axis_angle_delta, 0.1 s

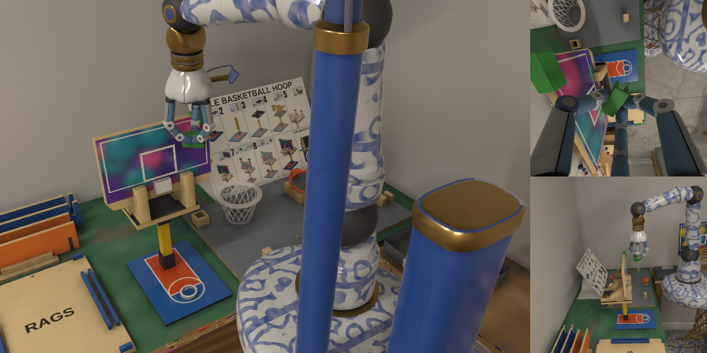R 372 144 1196, 3 -1 -100, -81 59 -3, 15, tips 0 -22 147, 8 9 142, -7 9 142. Base. Camera -461 493 1657, 72 -45 -53, -52 -85 1

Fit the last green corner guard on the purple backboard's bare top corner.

position: 2.0 4.6 3.4; rotation: 0.03 -0.04 1.00 7.6; gripper: 0.0; thumb: 0.0 1.8 -0.9; index: -0.2 -1.1 -0.3; middle: 0.1 -1.3 -0.4
base: 0.0 0.0 0.0
